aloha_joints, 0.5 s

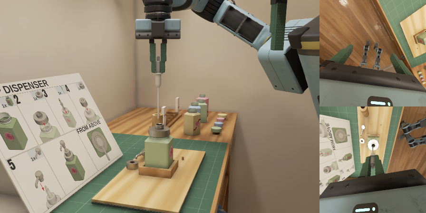R joints -9 131 50 98 122 -90 -28, 487 -322 295, -1 0 -100, -91 42 1, 12. L joints 144 24 -77 97 117 -109 81, 425 80 356, 0 0 -100, 0 -100 0, 110. Torso joints 382. Base. Camera 824 421 349, -41 -89 -19, -91 42 0
[2.508, 0.413, -1.336, 1.697, 2.041, -1.900, 1.413, 1.00, -0.155, 2.291, 0.880, 1.705, 2.129, -1.577, -0.494, 0.11, 0.382, 0.000, 0.000, 0.000]

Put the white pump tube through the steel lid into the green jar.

[2.508, 0.413, -1.336, 1.696, 2.041, -1.900, 1.413, 1.00, -0.199, 2.264, 0.845, 1.785, 2.077, -1.484, -0.456, 0.09, 0.382, 0.000, 0.000, 0.000]
